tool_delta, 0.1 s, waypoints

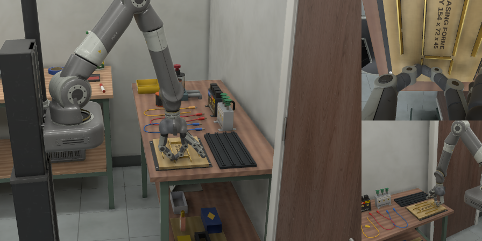R -21 886 1781, 4 100 1, 99 -4 15, 0, tips 0 -9 175, 30 119 162, 0 6 176, -30 116 164. Base. Camera 911, 0 38 93, 100 -1 0

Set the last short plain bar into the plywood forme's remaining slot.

R500499478500499500500t500496500i500498502m500504501r500500500 B500500500
